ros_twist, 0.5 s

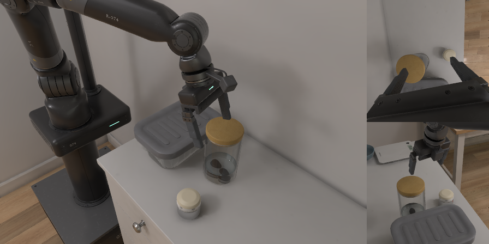R 667 128 230, 31 9 -95, 18 -98 -4, 110. Camera 993 -262 664, -57 52 -64, 67 74 0

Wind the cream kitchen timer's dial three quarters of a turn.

twist: {linear: {x: 0.028, y: -0.153, z: -0.108}, angular: {x: -0.09, y: 0.50, z: -0.28}}
gripper: {position: 0.097}
